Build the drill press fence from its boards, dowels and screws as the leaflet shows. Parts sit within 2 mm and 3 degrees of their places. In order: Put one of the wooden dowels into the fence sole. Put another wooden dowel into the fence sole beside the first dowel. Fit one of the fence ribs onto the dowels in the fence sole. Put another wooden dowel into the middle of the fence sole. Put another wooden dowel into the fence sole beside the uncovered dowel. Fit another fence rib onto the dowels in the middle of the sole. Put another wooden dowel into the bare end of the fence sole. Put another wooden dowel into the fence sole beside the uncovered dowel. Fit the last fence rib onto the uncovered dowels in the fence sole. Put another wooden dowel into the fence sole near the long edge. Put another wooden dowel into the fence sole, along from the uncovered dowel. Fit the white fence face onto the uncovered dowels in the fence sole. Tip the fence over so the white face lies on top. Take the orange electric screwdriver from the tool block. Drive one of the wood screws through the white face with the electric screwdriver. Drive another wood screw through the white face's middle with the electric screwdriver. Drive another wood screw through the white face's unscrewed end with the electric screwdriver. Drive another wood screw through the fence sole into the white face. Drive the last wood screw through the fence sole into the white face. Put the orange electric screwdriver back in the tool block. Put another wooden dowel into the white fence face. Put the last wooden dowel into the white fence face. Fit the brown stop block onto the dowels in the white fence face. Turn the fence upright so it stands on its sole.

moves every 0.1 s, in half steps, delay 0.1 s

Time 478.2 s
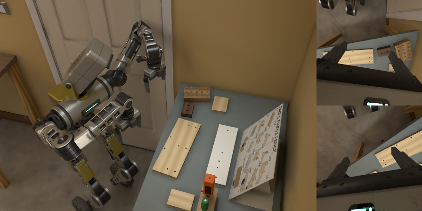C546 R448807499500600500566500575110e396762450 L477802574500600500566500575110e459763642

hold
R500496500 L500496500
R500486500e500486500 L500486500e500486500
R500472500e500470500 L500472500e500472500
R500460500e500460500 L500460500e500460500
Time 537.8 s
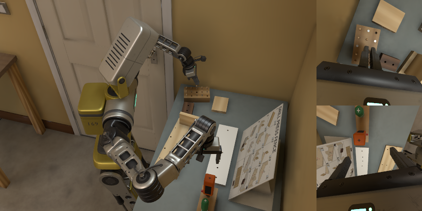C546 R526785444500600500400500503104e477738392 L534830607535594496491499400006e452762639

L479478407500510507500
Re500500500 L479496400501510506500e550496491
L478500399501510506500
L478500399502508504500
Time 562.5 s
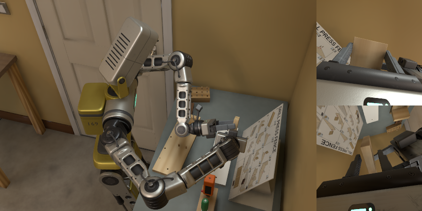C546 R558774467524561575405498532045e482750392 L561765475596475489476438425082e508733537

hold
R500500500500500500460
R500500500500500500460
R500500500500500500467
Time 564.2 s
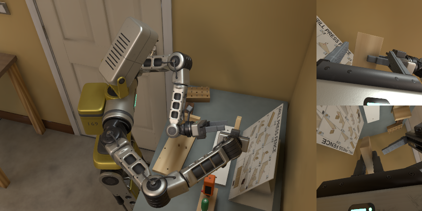C546 R561773467524561575405498532018e483749393 L550768476596476489476439425104e507733535

R527494489486486500500 L455518515510502517500e499484509
R497506481480478501500 L459522535514504525500e504478532
R458520476477474501500 L475524556517506529500e511472561
R423528478476474500500 L506520572518506530500e513468590
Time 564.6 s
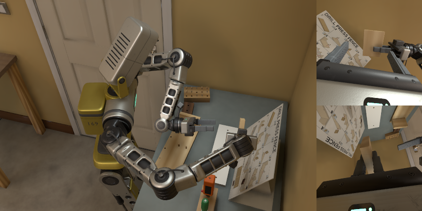C546 R563773464515570570402501520018e489747398 L540772481598491484482442420104e507731538

R403530478477474498500 L530516582520504531500e508462611
R397532479477472498500 L540512582519506533500e497460620
R399534481478470500500 L543512581519506533500e486464625
R398534482478470500500 L543512581519506533500e483484629
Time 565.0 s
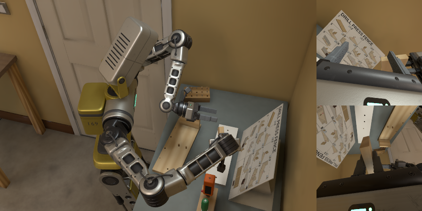C546 R541781459501582557400504497018e479747391 L547776500596519480492452413104e508721566

R398536485478470500500 L538512582519506533500e479500632
R398538492478470497500 L531512585518506530500e465498620
R401542506480470498500 L521512588518506530500e451490605
R404546518481470496500 L512510591520506531500e442484594
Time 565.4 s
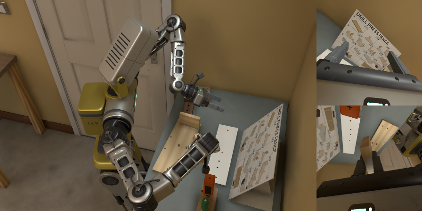C546 R519789457492590542403504474018e470749386 L554779519588543480497463407104e501720592

R418548538481468496500 L501510593519506533500e441498591
R434550556483468496500 L488510594519504533500e444516590
R453548574483468496500 L476512590520506531500e446530584
R472546585485468494500e593474562 L464510587520506531500e444530573
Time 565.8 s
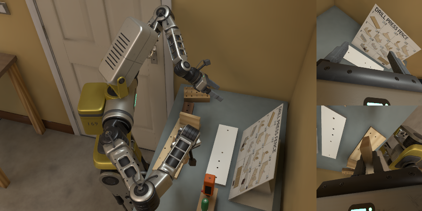C546 R505800469488596527412502452018e478747390 L552781538575565484500476403104e488723611

R489542592486468492500e604472585 L454510583519506533500e449536567
R503538597487470491500 L450510582519506533500
R513538600489470492500 L447510583520506531500
R516538599490468490500 L444508583520506531500
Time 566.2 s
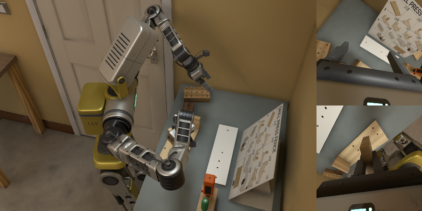C546 R504808486488598515424501435018e495743405 L543783554559580490500487401104e480728622

R517540597490468490500 L450508575519506528500
R517546597491468489500 L462506559516504523500
R519556589494468488500 L476504537511502515500e488520514
R516570572494468488500
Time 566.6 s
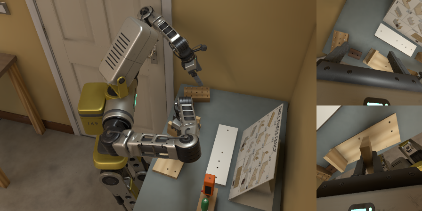C546 R507818507493600504442500418018e510744431 L533784568544590497497498400104e470734629

R511572547495472489500 L498500503
R507564522499478492500 L500500500
R505544503499488494500e503516519
R504520498
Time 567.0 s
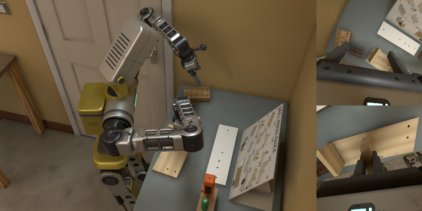C546 R509832516499600500459500409018e515751447 L533784569542591499497500400104e470735630

hold
hold
R500518500500498500500
R500536500
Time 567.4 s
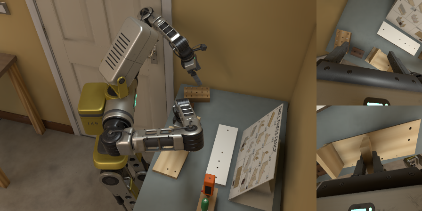C546 R509834515500600500459500409018e515752449 L533784569542591499497500400104e470735630

R498534499
R501520498
R500512500
R500512500
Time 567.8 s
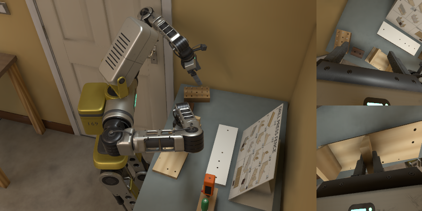C546 R509840515500600500460500408018e515756449 L533784569542591499497500400104e470735630

R500514500
R500514500
R500516500
R500520500
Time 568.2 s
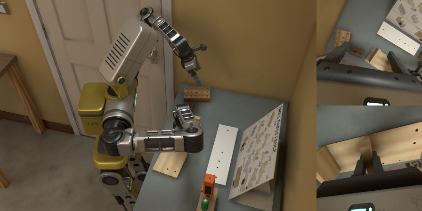C546 R509842515500600500460500408018e515757450 L533784569543591499497500400104e470735630

R500518500
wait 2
R500510500
R500504500500500500513
R500502500
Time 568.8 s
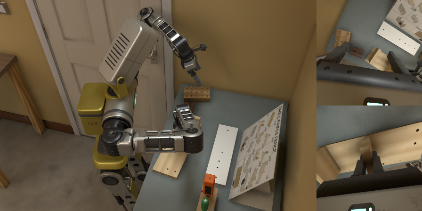C546 R509843515500600500460500408023e515758450 L532784569542591499497500400104e470735630

hold
hold
R500494500
R500476500
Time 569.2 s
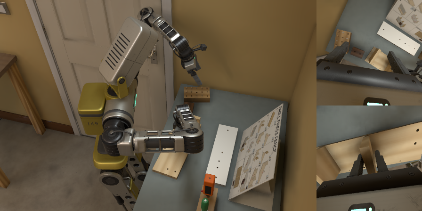C546 R509843515500600500460500408031e515758450 L533784569542591499497500400104e470735630

R500456500
R498448499
R497450500
R500468500
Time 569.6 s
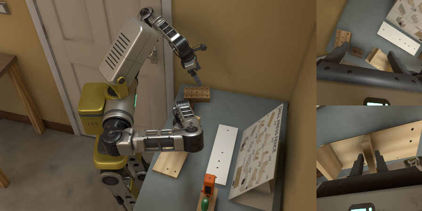C546 R509835515500600500460500408031e515753449 L533784569542591499497500400104e470735630

hold
R500500500
R500502500500500500470
hold
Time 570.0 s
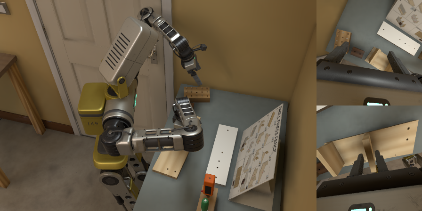C546 R509831515500600500460500408031e515751448 L533784569542591499497500400104e470735630

R500500500
hold
R500502500
R500508500
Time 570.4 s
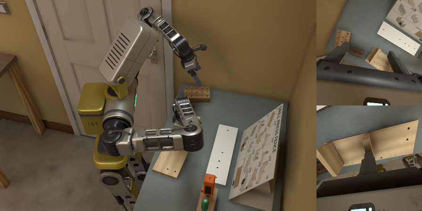C546 R509831515500600500460500408000e515751448 L533784569542591499497500400104e470735630

R500516500
R500522500
R500522500
R500530500
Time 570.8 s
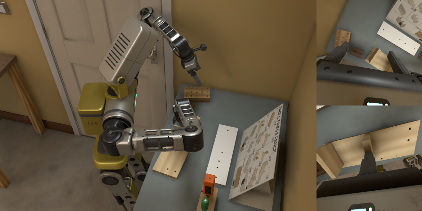C546 R509833515500600500460500408000e515752448 L533784569542591499497500400104e470735630

R500536500
R498534499
R498540499
R500576500e503538517
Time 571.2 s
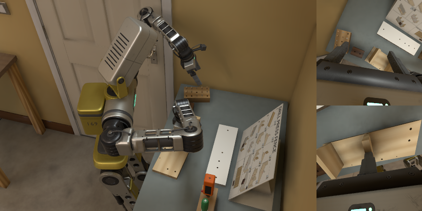C546 R509834515500600500460500408000e515753448 L532784568543590499497500400104e470735630

R500612500e504560522 Le499502502
R503502502500500500510 L506504502
R503502502500500500505
hold
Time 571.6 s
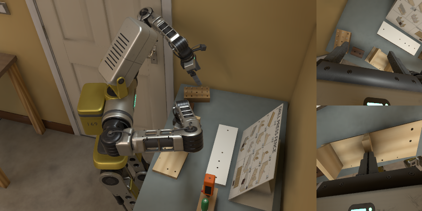C546 R509836515500600500460500408010e515754449 L532784569542591499497500400104e470736630

R498502499
hold
hold
R498488499 L502510511500498500500
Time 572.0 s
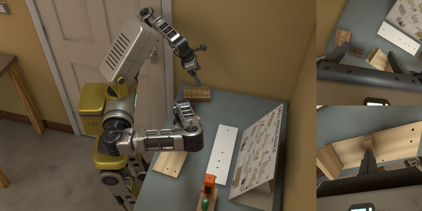C546 R510836516500600500460500408000e515754449 L533784569542591499497500400104e470736630

R498464499 L506526526500496500500
R502446501500498497500 L511546547499494502500
R502444501499496494500 L515564566500492503476
R506438487497492493500 L518576576500490503500e469566527
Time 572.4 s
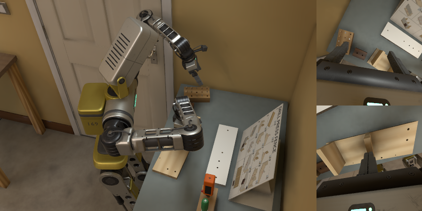C546 R510828516502600500461501408000e515750448 L534791576542591500500500400104e468740632

R512426465497490491500 L518578579500490503460e471564521
R518426439498488486500 L518578579499488502464e471552514
R521436422496488485510 L518576576499488502468e473540511
R523446411496488485500 L517580573500490503500
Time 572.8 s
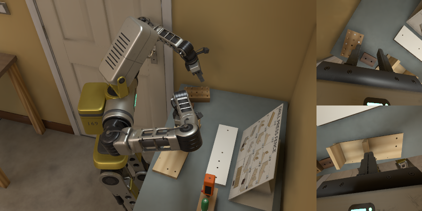C546 R512813506510599499468502405001e512740440 L538808593540592503508499400029e462753637

R524452407496488488510 L518582571502490501500
R525456405496488488500 L515588562500488500500
R525458405495488487511 L510594548499488502500
R526458406496486485500e434490410 L505588531500492503500
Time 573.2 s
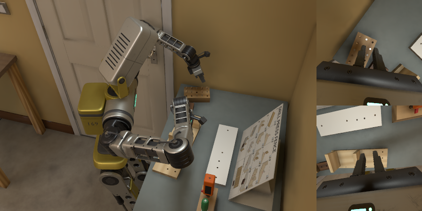C546 R518803486521598498477503403032e502735420 L542826607538592506516500401019e459758638

R526460403496488485500 L504570512502494501500
R526460403495488487500 L500542500500496500500e517508497
R526460403495488487500 L500518497e506508499
R525458405496488485500
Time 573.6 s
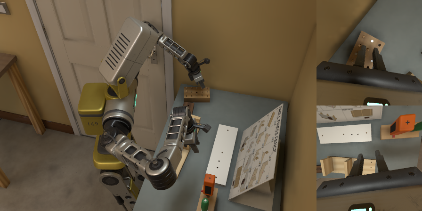C546 R524793463532595498488502401032e482736397 L542840610536593508520500402019e464760637

R525458405496488485500
R522464416496490488500
R517474437497492491500
R511484464
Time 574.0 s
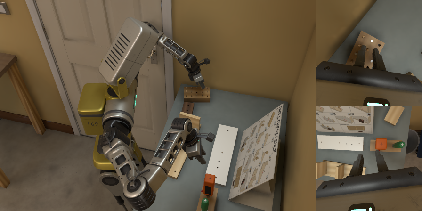C546 R528785446541591499496501400032e467743386 L542839610537593508520500402019e464760637

R506494485498498499500
hold
R500500500
hold
L500514500
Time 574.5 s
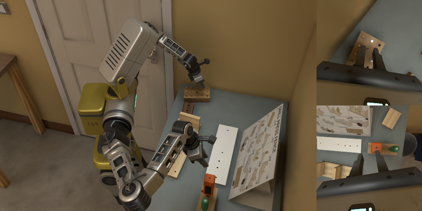C546 R529784444542591499497500400032e466744385 L542839610536593508520500402019e464760637

L500538500500498500500
Re500498500 L500546500e515514496
L500538500
L500528500
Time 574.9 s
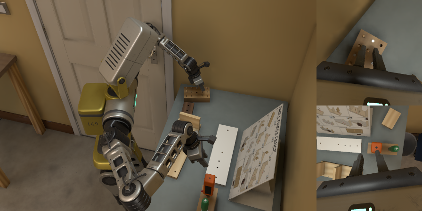C546 R529784444542591499497500400032e466743385 L542846610536593508521500402019e467762636

L500518500
L500510500
hold
hold
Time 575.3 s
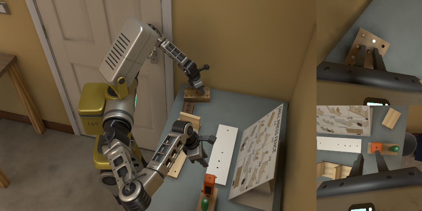C546 R529784444542591499497500400032e466743385 L542850610536593508521500402019e468762635

L500500500500500500481
hold
hold
hold
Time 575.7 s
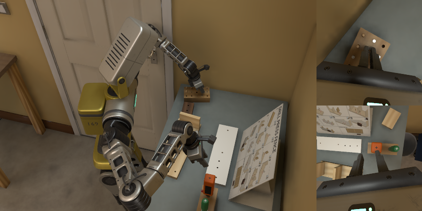C546 R529784444542591499497500400032e466743385 L542850610536593508521500402006e468762635

hold
hold
hold
L500488500
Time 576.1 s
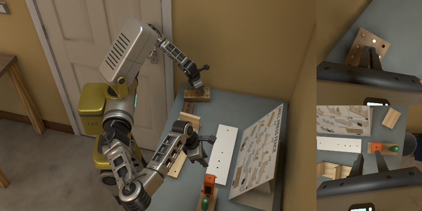C546 R529784444542591499497500400032e466743385 L542850610536593508521500402006e468762635

L500474500
L500458500
L500446500
L500442500503504502500
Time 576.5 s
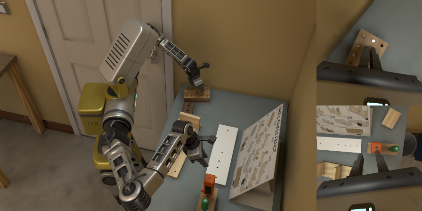C546 R529784444542591499497500400032e466743385 L542843610537593508521500402006e464761636

L498444496505508503500
L490438479508510506500
L484436457510512507500
L476452430511514508500
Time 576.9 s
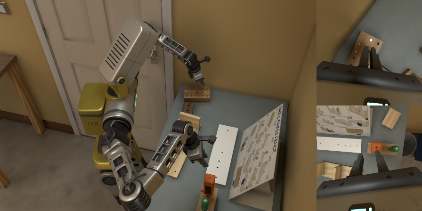C546 R529784444542591499497500400032e466743385 L541832608535593509516504401006e462760637

L470478411511516508500
L467494401511516505500e559482478
L467500401509514504500
L468500399507514505500
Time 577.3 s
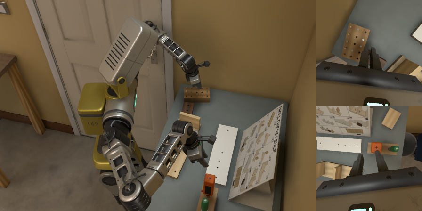C546 R529784444542591499497500400032e466743385 L535826590532594514505513401006e470757634

L466502398507516505500
L468500399505516503500e580484451
L468500399503514502500e583488436
L468500399503514502500e583494426
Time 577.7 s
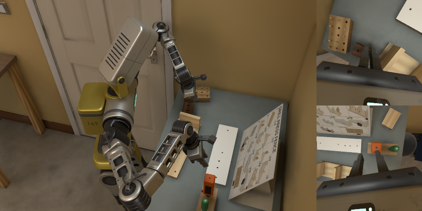C546 R529784444542591498497500400032e466743385 L527825566531594515492518402006e491754622

R500500500 L466502398502514501500e578496423
L466500398500514500500e573496412
L468502399500514500500
L469502398498512499500
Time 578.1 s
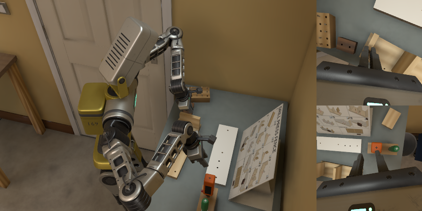C546 R529784444542591499497500400032e466743385 L521825547532594514483520403006e504753608

L469502398497512498500
L466502398496512499500e541508397
L466504398496512499500
L467506397494512498500
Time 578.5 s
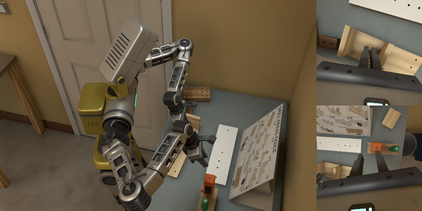C546 R529784444542591498497500400032e466743385 L513826522534594509474518405006e517756581

L469506398491510499500
L467508397490510500500
L467512397490510500500
L468520399488508499500e493522409
